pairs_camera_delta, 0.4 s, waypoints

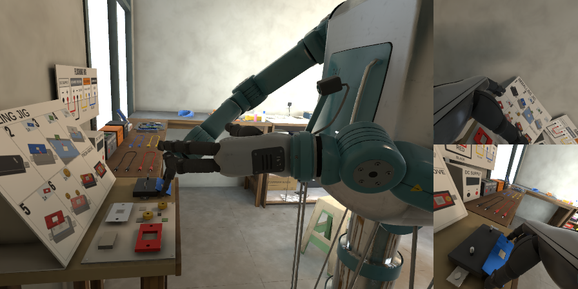R -166 127 814, -46 87 18, -14 -28 95, 61, tips 15 -5 125, 15 98 126, 6 44 69. L -22 -10 398, -62 -22 75, 78 -31 55, 96, tips 15 12 123, 21 -106 124, 4 -106 125. Camera 347, 6 -97 -25

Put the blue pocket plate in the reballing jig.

R: position x=+1 y=-6 z=-2 grip=-15 thumb thumb_x=+0 thumb_y=+10 thumb_z=+2 index index_x=+0 index_y=-9 index_z=+2 middle middle_x=+0 middle_y=+0 middle_z=-5 | L: position x=+0 y=+0 z=+0
